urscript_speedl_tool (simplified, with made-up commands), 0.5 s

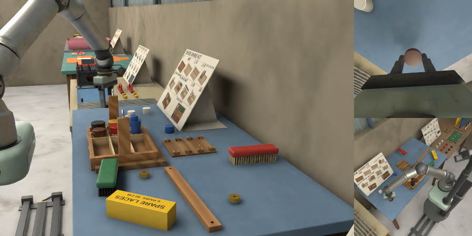R -299 381 1526, 1 100 0, -38 1 -92, 48. Base. Camera 441, 0 28 96, 100 0 0

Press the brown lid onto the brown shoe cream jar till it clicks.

speedl(in_tool([0.096, 0.172, -0.122, 0.00, 0.00, 0.07]), a=5)
rq_move(168)
set_base([0.000, 0.000, 0.000])
